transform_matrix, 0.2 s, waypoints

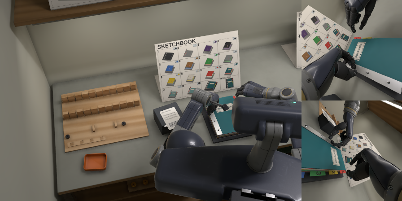R 659 27 97, 38 41 -83, 4 89 45, 9, tips 15 30 124, 15 64 126, 6 44 74, -10 40 66, -21 39 60. L 575 154 63, 0 0 -100, -96 29 0, 22, tips 15 -29 125, 24 -65 125, 6 -65 125, -10 -41 59, -22 -40 54. Base. Camera -494 141 1422, 61 18 -77, 23 -97 -4
right matrix: -0.924 0.038 0.381 0.659 0.205 0.890 0.408 0.027 -0.324 0.455 -0.830 0.097; gripper: 0.009; thumb: 0.015 0.030 0.124; index: 0.015 0.064 0.126; middle: 0.006 0.044 0.074; ring: -0.010 0.040 0.066; little: -0.021 0.039 0.060
left matrix: -0.290 -0.957 -0.004 0.575 -0.957 0.290 -0.005 0.154 0.006 0.002 -1.000 0.063; gripper: 0.022; thumb: 0.015 -0.029 0.125; index: 0.024 -0.065 0.125; middle: 0.006 -0.065 0.125; ring: -0.010 -0.041 0.059; little: -0.022 -0.040 0.054
base: 0.000 0.000 0.000

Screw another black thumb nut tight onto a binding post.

right index: 0.016 0.064 0.126
left matrix: 0.124 -0.992 -0.008 0.576 -0.992 -0.124 0.001 0.153 -0.002 0.007 -1.000 0.062; middle: 0.006 -0.066 0.125; ring: -0.010 -0.041 0.062; little: -0.022 -0.040 0.056
